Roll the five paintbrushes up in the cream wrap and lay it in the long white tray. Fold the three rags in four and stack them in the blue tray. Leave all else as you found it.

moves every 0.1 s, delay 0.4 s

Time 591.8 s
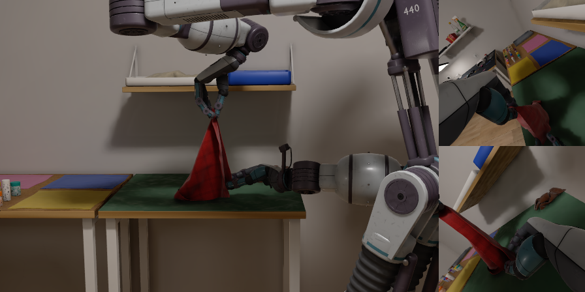C508 R509595723404527510511500599028t522534653i530582655m506583654e668576665 L494541724501600493600500503000t521452654i531437655m506439655e448471643

R499500499t500503500i500495499m500497500
R499500498t500504500i500495500m500496500
R498499497m500496500
R498499497t500503500i500496500m500495500
R498499498t500503500i500495500m500495500
R499500498i500495500m500495500
R499500499t500503500i500495500m500495500
Rt500503500i500495500m500495500
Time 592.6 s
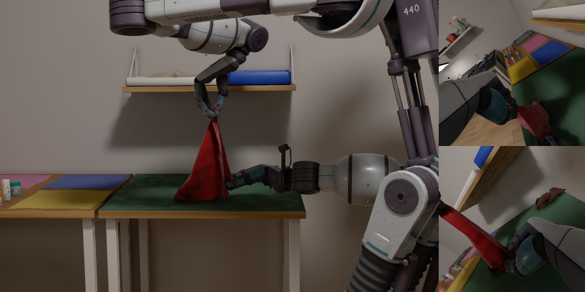C508 R508595722404527510511500599020t522538653i530577655m506579654e667576665 L494541724501600493600500503000t521452654i531437655m506439655e448471643

Ri500495500m500495500
Rt499503500i500495500m500495500
Rt499503500i500494500m500495500
Rt500503501i500494500m500495500
Rt500504500i500494499m500495500
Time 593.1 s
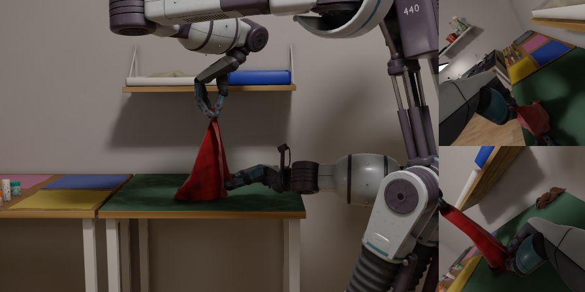C508 R507594721404527510511500599008t522542653i530570655m506571654e667576664 L494541724501600493600500503000t521452654i531437655m506439655e448471643

Rt500504500m500495500
Rt500506500m500496500
Rt500507500
Rt501508498i499493498m500498499
Rt502516495i499488496m500495498
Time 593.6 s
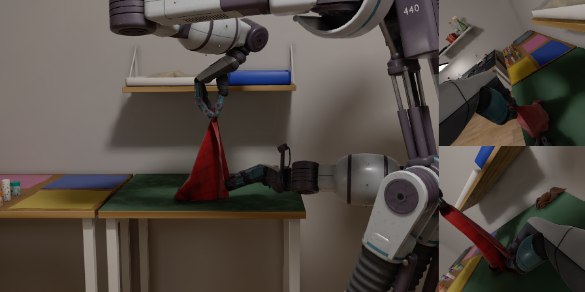C508 R507594721404527510511500599000t521545654i530564655m506563655e667576664 L494541724501600493600500503000t521452654i531437655m506439655e448471643

Rt502521492i499484494m501493496
hold
Rm501495497
hold
hold
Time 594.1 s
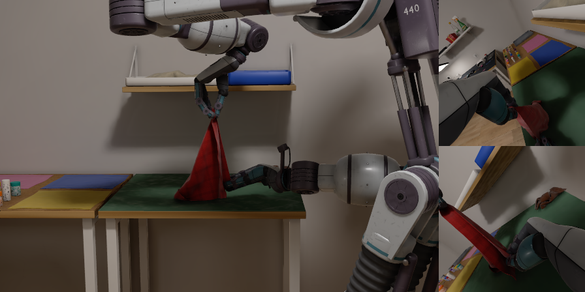C508 R507594721404527510511500599000t521546654i530564655m506560654e667576664 L494541724501600493600500503000t521452654i531437655m506439655e448471643

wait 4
R501498502500498498500 L499499499500502501500e499492499
R502496505500496496500 L497498498501504501500e498486496
R503493509501493494500 L495497497502507501500
R504491511501491493500 L494498496502509501500
R504489512501490492500 L493497495502509502500
R504488511501490491500 L492497494503510502500
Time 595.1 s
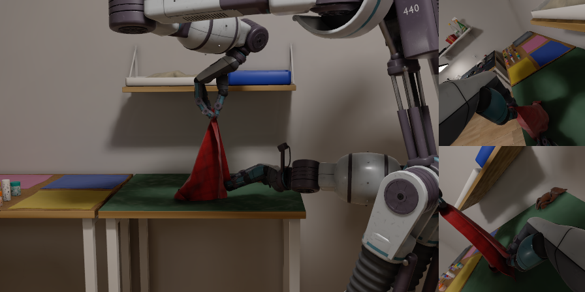C508 R508594722405529508509500600000t520547654i531563655m506560654e667576665 L494541724500600493600501501000t521452654i531437655m506439655e448470643

R504487511501489491500e511488570 L492498494503510502500
R504486511501489491500 L493497493503510502500e496491478
R504485511501489491500 L493497494503510502500e496491477
R503484510501490490500 L492498494503511502500e496494476
R504485508503492489500 L492500492503510502500
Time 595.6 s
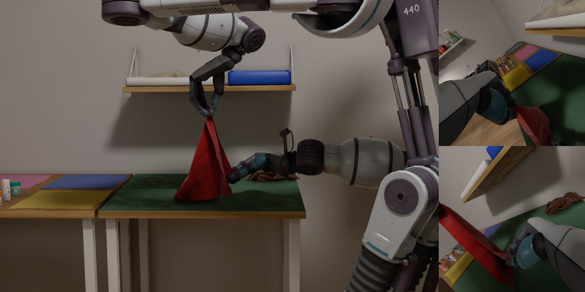C508 R510589726410542493492499600000t520547654i531563655m506560654e674575690 L490540722496600498599504484000t521452654i531437655m506439655e445465635

R503483507505493489500 L491498492503510502500
R503480507507494489500 L491497492503510501500
R504480507507494489500 L491498491503510501500
R504479506506494489500e488483536 L492499491504510502500
R503478506506494489500e485483534 L492498492504510502500
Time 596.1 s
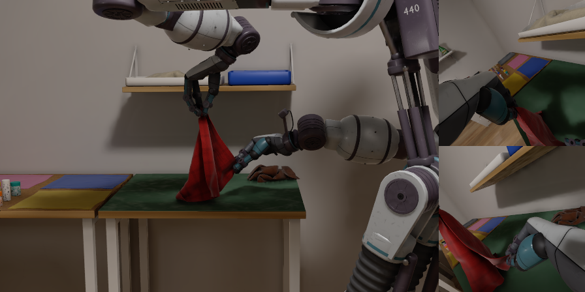C508 R513582731421558480474498597000t520547654i531563655m506560654e677566723 L485539719492600504593509466000t520452654i531438655m506439655e443462622

R502477506507494489500e483485531 L492498492503510501500
R502478505507495489500e481487528 L492499492503510501500
R500477504507495490500 L493499492504509502500
R499476502508496490500 L494498493504509502500
R499475502510497491500 L494499493504509501500
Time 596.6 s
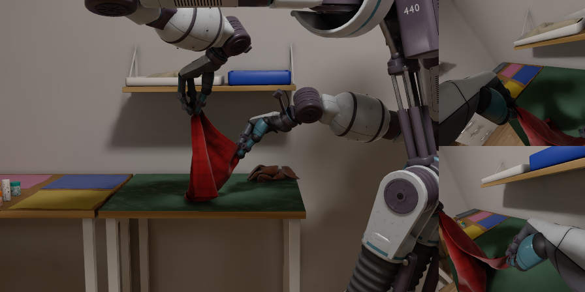C508 R516571734437576481463493593000t520547654i531563655m506560654e672557742 L481537715490599511585514449000t520452654i531438655m506439655e442461606

R499474502511498492500 L494499494504508501500
R499474501511499492500e468495514 L495499494504507502500e504499475
R499474501511500492500e465494514 L495499494504507502500
R498472501512500492500e464494512 L495499495504507502500
R498472500512499492500e463493511 L496499495504508502500
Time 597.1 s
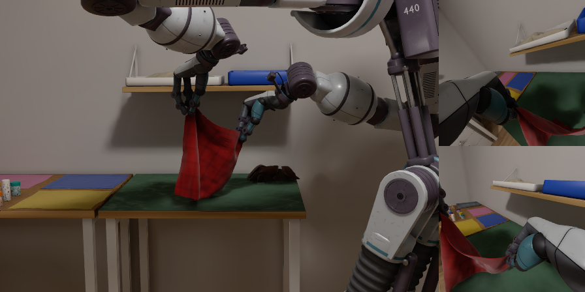C508 R517559737453588490454486588000t520547654i531563655m506560654e660552754 L477537711490598519574520436000t520452654i531438655m506439655e443461589

R498472499511499493500e464491511 L496499494503508502500
R498474500510499493500 L497500494503506501500
R498478500508500494500 L498499497503505501500
R499485500506500496500 L499500498502504501500
R500492500
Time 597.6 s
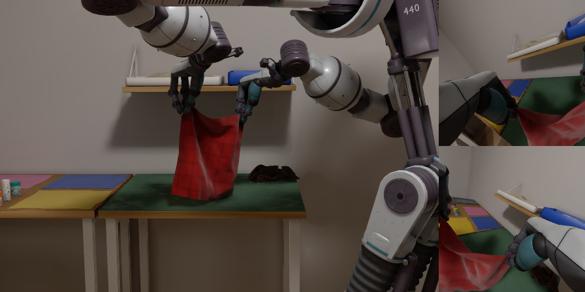C508 R517544738467594509450474583000t520547654i531563655m506560654e642549762 L474536709489596527564527428000t520452654i531439655m506439655e445462576

R500497500501500499500
hold
hold
hold
hold
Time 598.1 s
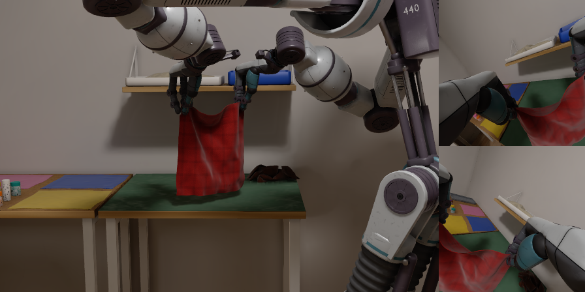C508 R517536738474594519447469579000t520547654i531563655m506560654e630545765 L473536707489595531558531425000t520452654i531439655m506439655e447463569

hold
hold
hold
hold
hold
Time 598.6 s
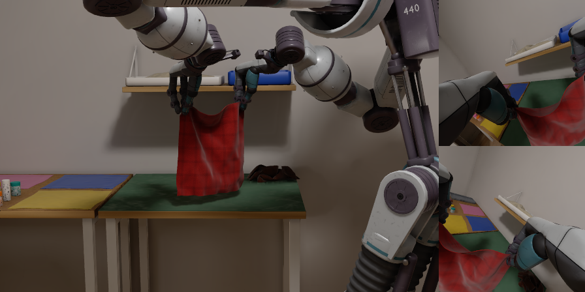C508 R517536738474595520447469579000t520547654i531563655m506560654e629545765 L473536707490595531558531425000t520452654i531439655m506439655e447463569

hold
hold
hold
hold
hold
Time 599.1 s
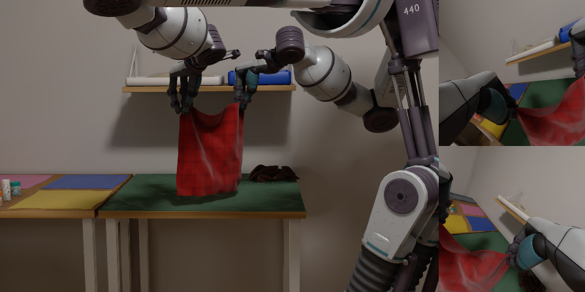C508 R517536738474595520447469579000t520547654i531563655m506560654e629545765 L473536707490595531558531425000t520452654i531439655m506439655e447463569

hold
hold
hold
hold
R501505500 L499505499
R502510501 L498510498
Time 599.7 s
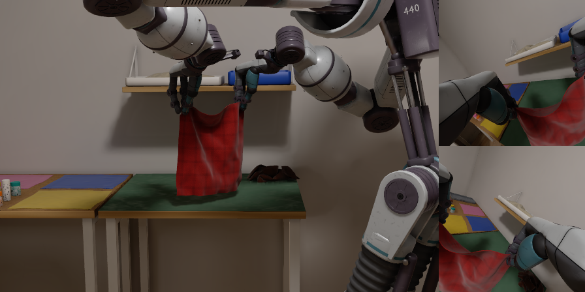C508 R517536738474595520447469579000t520547654i531563655m506560654e629545765 L473536707490595531558531425000t520452654i531439655m506439655e447463569

R502516502 L498515498500501499500
R501518504e516501500 L497518499
R500520505e516500501 L494519501501500500500
R498518508501499501500 L493518504502500501500
R494518510 L492518509
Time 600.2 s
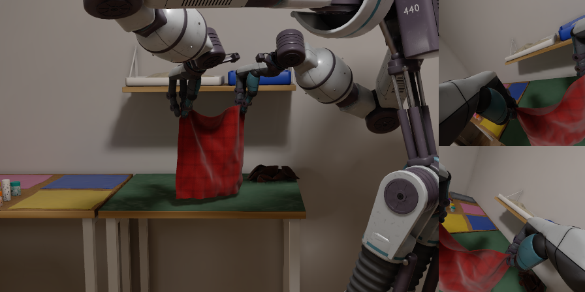C508 R517539738474595520447469579000t520547654i531563655m506560654e631546765 L473539707490595531558531425000t520452654i531439655m506439655e447464568

R490517513502500501500 L491517513501500501500
R489515515502500502500 L490515515502500502500e495506516
R489514515502500502500 L489514515
R489513515 L488512515502499501500
R488512514502500502500e502497501 L488512514502499502500
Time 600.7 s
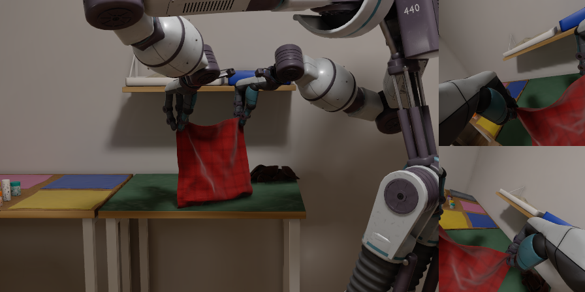C508 R516549742473594521447468579000t520547654i531563655m506560654e638546764 L470549709490594532558532425000t520452654i531439654m506439655e447468570

R488512514502500502500e501497502 L488513514502500502500
R488511515502500502500e500498501 L488511515502500501500
R487511515e499500500 L487511515502500501500
R486508515502500502500e497499501 L486508515503500502500
R486507515502501502500e496499501 L486508514503500502500
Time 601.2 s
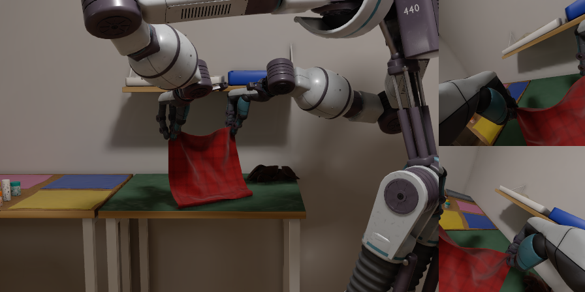C508 R509556751471593524448464577000t520547654i531563655m506560654e640546764 L463556718487593535557536426000t520452654i531439654m506439655e445472578

R487508515502501502500 L486508515503500502500
R486506515503500503500 L486506515503499502500
R486507515503500502500 L485507515502499502500
R486505515503500502500 L486505515502500502500e499505512
R486504514502500502500 L487504514503500502500e499504511
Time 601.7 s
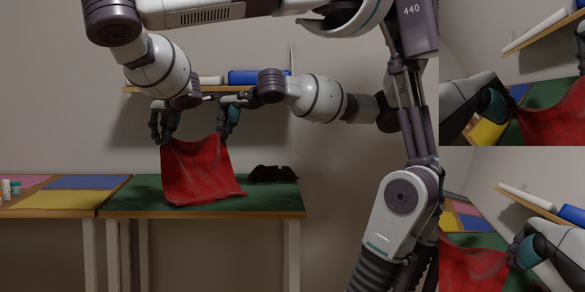C508 R502561759469591527450460577000t520547654i531563655m506560654e639546765 L456561726485591539556541428000t520452654i531439654m506439655e444476585

R489503511502500502500 L488502511
R492502507 L492502507501500501500
R496500503 L496500504501500501500
hold
hold
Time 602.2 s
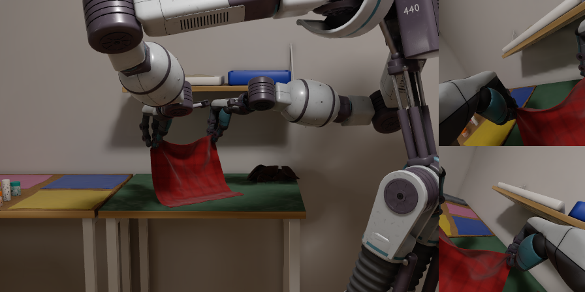C508 R494564768466589532452455575000t520547654i531563655m506560654e636546765 L448564735481588543555546430000t520452654i531439654m506439655e444480591

hold
hold
R500504501e500499502 L500505500
R500509502e501500501 L500510500
R501515502499500500500e503502498 L500515500499500499500
R502517501498500499500e505502497 L500516500498500499500
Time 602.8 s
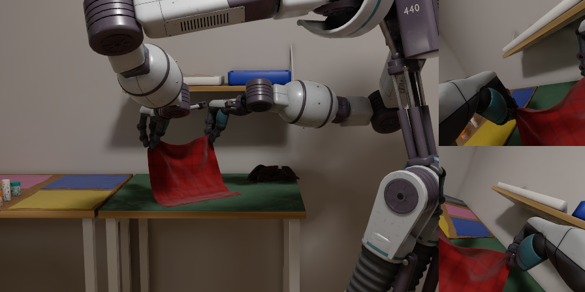C508 R493565769465588533452453574000t520547654i531563655m506560654e635546765 L447564736481588544555547431000t520452654i531439654m506439655e444481593

R504518500e505503497 L501518499
R505517499e507504496 L502518497
R508516495500500501500e509506494 L505516493501499500500
R509513490502501502500e510506493 L507512490502499501500
R511514486503501502500 L510513485502500502500
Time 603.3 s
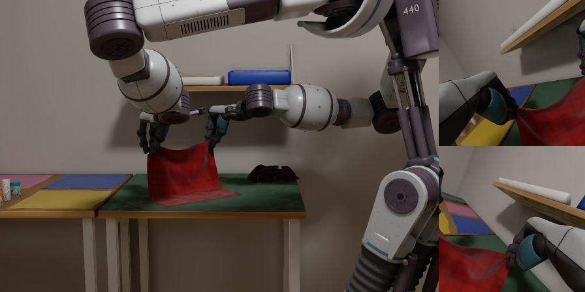C508 R493570770466589531452455575000t520547654i531563655m506560654e636546764 L447570736481589542555545430000t520452654i531439654m506439655e444483594

R511512485503500502500 L511512484503500502500
R511512485503500502500 L510513484503499502500e505512489
R511513486504500503500 L510514485504499503500e505512490
R511513486504501503500 L510513486505500503500e505514490
R511515486504501503500 L511514486504500503500e506515490
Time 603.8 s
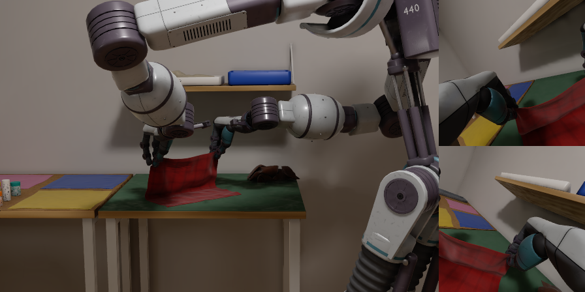C508 R497579766465587533453453575000t520547654i531563655m506560654e641550761 L450578732480588544555547431000t520452654i531439654m506439655e445489592

R510514487505501503500 L510514486504499504500e506515492
R509513488505500504500 L508513488505499504500
R509518488505500504500 L508518488505500503500
R508517490506501504500 L508518490506499504500
R507517489505501504500e504507489 L508518490506499504500
